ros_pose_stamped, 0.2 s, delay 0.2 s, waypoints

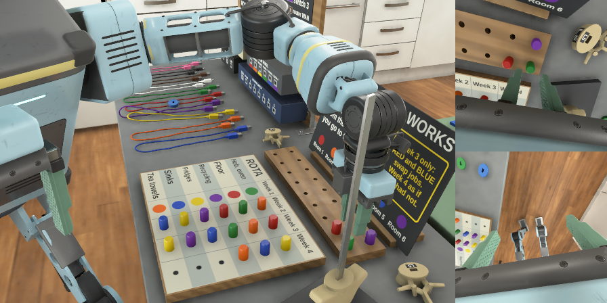R 492 -108 1043, 0 0 -100, 0 -100 0, 110. L 592 402 822, 0 0 -100, 87 -49 0, 30. Base. Camera 832 -164 1307, -60 62 -51, 72 69 -1
right_pose: {position: {x: 0.4922, y: -0.1085, z: 1.0434}, orientation: {x: -1.000, y: 0.000, z: 0.000, w: 0.000}}
right_gripper: {position: 0.1100}
left_pose: {position: {x: 0.5916, y: 0.4021, z: 0.8223}, orientation: {x: -0.864, y: -0.504, z: 0.002, w: 0.001}}
left_gripper: {position: 0.0305}
base: {forward: 0.0000, left: 0.0000, turn_left: 0.000}

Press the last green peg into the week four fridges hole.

right_pose: {position: {x: 0.4923, y: -0.1086, z: 1.0433}, orientation: {x: -1.000, y: 0.000, z: 0.000, w: 0.000}}
left_pose: {position: {x: 0.5900, y: 0.4025, z: 0.8107}, orientation: {x: -0.865, y: -0.502, z: 0.004, w: 0.002}}
base: {forward: 0.0002, left: 0.0000, turn_left: 0.000}
